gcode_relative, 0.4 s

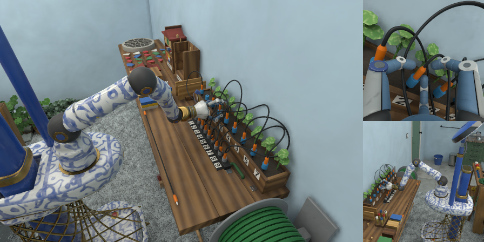R 747 79 139, 100 -1 -3, 0 -100 6, 33, tips 0 -26 133, 22 12 133, -19 13 132. Base. Camera 278 -726 750, 24 76 -61, 95 -32 -3

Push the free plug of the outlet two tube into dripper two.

G91 G1 X-19.6 Y-0.1 Z6.3 A0.0 B0.0 C0.0 S0.0
M100 (thumb) 0.0 16.6 -9.9
M100 (index) -28.1 -15.6 -20.2
M100 (middle) 32.4 -16.2 -21.3
